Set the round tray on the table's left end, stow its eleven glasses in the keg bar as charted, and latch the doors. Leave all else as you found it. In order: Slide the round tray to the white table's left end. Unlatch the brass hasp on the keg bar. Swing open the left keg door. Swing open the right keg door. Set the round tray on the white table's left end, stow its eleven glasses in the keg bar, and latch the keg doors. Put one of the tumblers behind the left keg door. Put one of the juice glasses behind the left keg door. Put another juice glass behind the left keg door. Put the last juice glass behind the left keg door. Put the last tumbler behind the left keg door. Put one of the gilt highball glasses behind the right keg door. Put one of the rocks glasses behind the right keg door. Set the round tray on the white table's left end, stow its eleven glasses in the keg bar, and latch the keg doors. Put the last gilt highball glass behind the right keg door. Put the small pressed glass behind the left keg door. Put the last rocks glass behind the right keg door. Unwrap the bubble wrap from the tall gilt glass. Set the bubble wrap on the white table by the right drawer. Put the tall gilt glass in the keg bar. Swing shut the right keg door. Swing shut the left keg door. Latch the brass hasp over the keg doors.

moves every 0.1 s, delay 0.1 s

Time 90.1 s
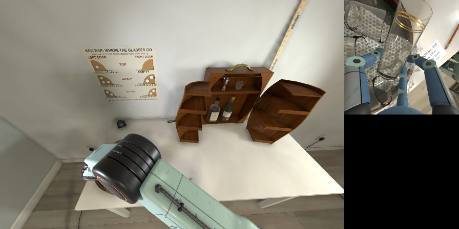C543 R445678316539589525552501414042t500448648i517510648m489511649e477561278 E497543

R500512501
R500509500
R500506500
hold
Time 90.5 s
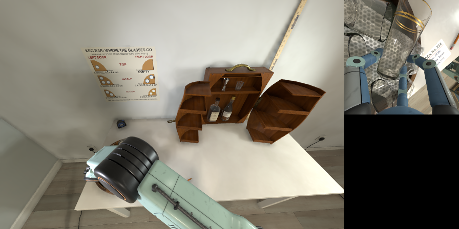C542 R445681316539589525552501415042t500449648i517510648m489511649e476563278 E497543

hold
hold
hold
hold
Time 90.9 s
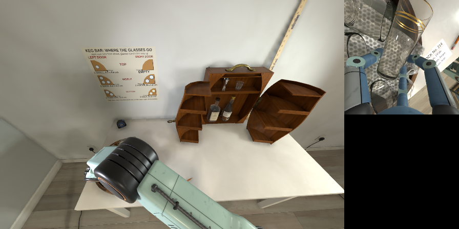C543 R445682316539589525552501415042t500449648i516510648m488511650e476564278 E497543

R500502500
R500504500
hold
hold
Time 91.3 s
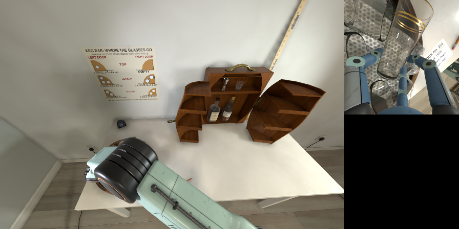C542 R445682316539589525552501415042t500448648i516510648m489511650e476564278 E497543

hold
Rt500480498i506503500m492505500
Rt500475496i509505500
Rt500475495i509506500m492505499
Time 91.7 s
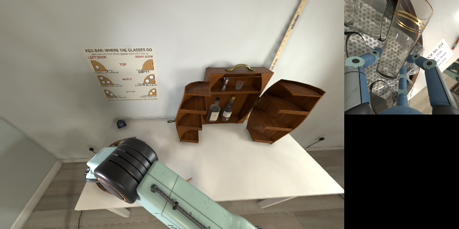C542 R445683316539589525552501415056t500434647i520511647m485512649e476564278 E497543

Rt500486497i505504500m494503500
Rt500503501i501501500m495500499
Rt500511503i499500500m496499500
Rt500511502m497499499
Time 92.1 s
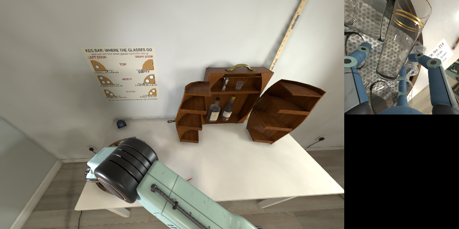C543 R445683316539589525552501415064t500428646i522512647m482513647e476564279 E497543

Rt500507501
Rm498500500
Rm498500500
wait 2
R495489497500501500500t500499500
